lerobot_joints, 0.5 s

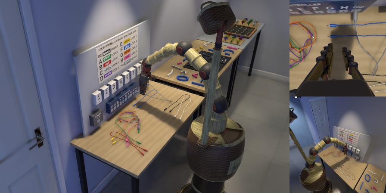R joints -2 29 24 76 2 45 -15, 725 36 164, 11 3 -99, 28 -96 0, 25. Torso joints 239. Base. Camera -832 1452 1453, 62 -57 -54, -67 -74 1
{"j1.pos": -2.4, "j2.pos": 28.5, "j3.pos": 24.3, "j4.pos": 75.8, "j5.pos": 2.1, "j6.pos": 44.5, "j7.pos": -15.3, "grip.pos": 19, "t1.pos": 239.3, "forward.pos": 0.0, "left.pos": 0.0, "turn_left.pos": 0.0}

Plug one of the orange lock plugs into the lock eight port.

{"j1.pos": -13.3, "j2.pos": 22.7, "j3.pos": 24.9, "j4.pos": 81.9, "j5.pos": 0.0, "j6.pos": 50.5, "j7.pos": -2.9, "grip.pos": 49, "t1.pos": 239.3, "forward.pos": 0.1, "left.pos": 0.0, "turn_left.pos": 0.0}
